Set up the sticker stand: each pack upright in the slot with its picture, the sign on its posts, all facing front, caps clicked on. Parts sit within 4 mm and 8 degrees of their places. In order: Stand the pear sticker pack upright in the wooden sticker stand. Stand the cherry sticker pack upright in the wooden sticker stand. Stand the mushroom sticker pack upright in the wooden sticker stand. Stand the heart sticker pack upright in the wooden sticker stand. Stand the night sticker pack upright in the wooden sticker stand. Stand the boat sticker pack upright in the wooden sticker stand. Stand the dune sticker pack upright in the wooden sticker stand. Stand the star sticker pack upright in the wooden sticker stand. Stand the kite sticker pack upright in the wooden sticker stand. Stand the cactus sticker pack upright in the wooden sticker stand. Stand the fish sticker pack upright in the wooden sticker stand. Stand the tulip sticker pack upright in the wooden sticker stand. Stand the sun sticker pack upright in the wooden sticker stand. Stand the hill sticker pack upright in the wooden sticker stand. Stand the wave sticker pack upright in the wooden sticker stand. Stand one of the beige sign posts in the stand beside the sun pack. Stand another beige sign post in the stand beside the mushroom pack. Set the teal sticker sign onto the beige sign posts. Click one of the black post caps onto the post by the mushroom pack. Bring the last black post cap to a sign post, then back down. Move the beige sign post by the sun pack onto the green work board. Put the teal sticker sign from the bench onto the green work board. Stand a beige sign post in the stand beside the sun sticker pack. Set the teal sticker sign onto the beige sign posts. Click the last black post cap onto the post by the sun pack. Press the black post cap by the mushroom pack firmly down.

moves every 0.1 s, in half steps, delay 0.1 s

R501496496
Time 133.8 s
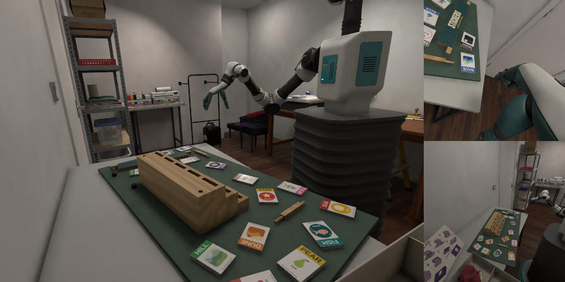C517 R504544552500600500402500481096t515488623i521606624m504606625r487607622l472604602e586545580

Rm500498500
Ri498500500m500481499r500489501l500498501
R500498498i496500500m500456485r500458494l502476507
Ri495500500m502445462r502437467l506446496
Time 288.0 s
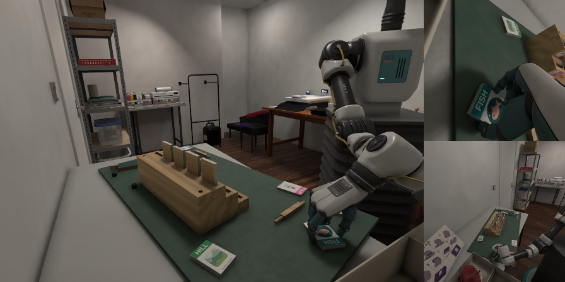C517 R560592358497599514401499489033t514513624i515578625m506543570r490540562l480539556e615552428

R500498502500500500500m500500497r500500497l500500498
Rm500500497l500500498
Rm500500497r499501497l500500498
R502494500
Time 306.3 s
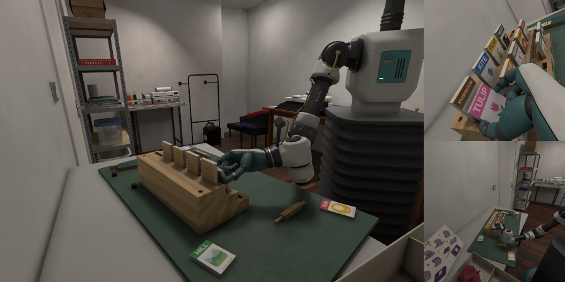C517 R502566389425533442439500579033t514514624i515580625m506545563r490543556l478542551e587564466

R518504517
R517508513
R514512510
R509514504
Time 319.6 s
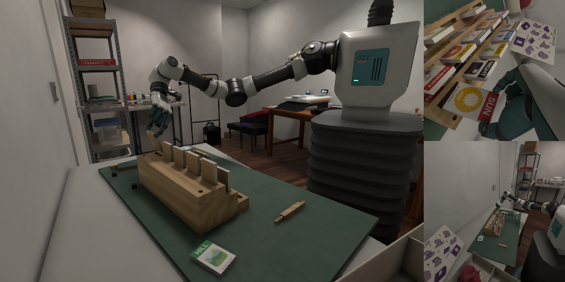C517 R446546437453582469566510426034t515513624i515579625m506545562r490542556l478542551e523520493

hold
hold
hold
R501496502497500503500
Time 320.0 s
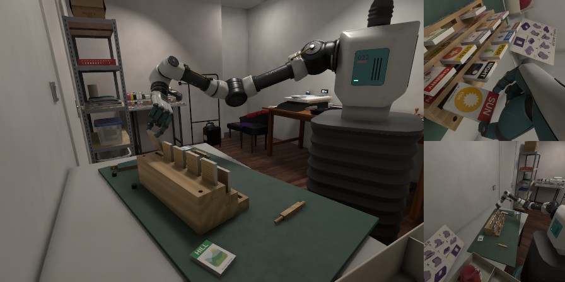C517 R446546437453582469566510426034t515513624i515579625m506545562r490542556l478542551e524520494

R501498502494500507500
R503504503494500507500t502516498r500501499
R504508501
R502508499
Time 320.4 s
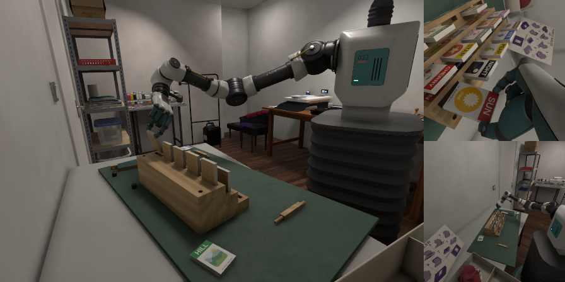C517 R446547438450580466566510425034t516513624i515579625m506545562r490543556l478542551e525520497

R501506496
R500504494
R500502494
R501500494
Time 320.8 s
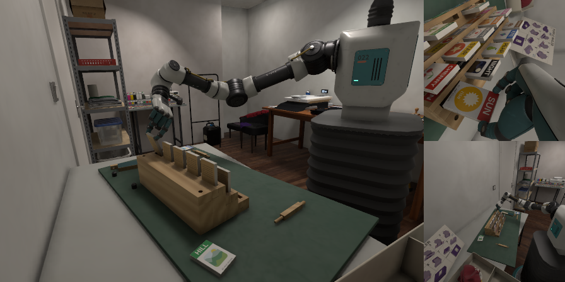C517 R445549437450580466566510426034t516513624i515579625m506545562r490543556l478542551e525521496

R505500495
R504500499498502500500
R503500503495502497500
R500502508491504494500
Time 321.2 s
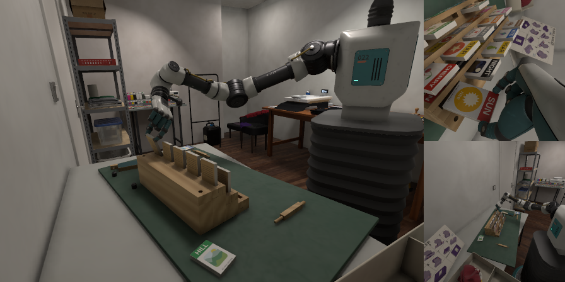C517 R445550436450580466565508425034t516513624i515579625m506545562r490543556l478542551e525521496

R501502513488506491500
R510502517
R522500520
R528504522
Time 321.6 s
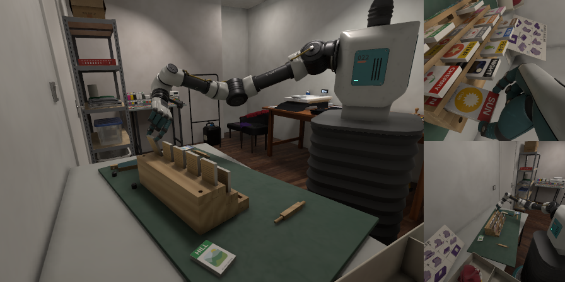C517 R446551439453580463564502423034t516513624i515579625m506545562r490543556l478542551e526519501

R526508519
R520512511
R513512505502500500500
R508508502
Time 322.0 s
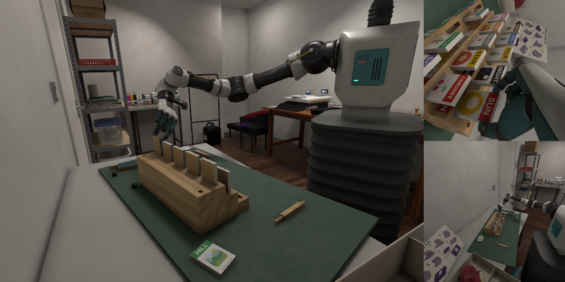C517 R450553442453580463564502423034t516513624i515579625m506545562r490543556l478542551e528517508

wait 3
Rt500508499i501493499
R504494501500500498500t499500500i500499500
R504488501t500498500i500502500
R506478500t500496500i500504500
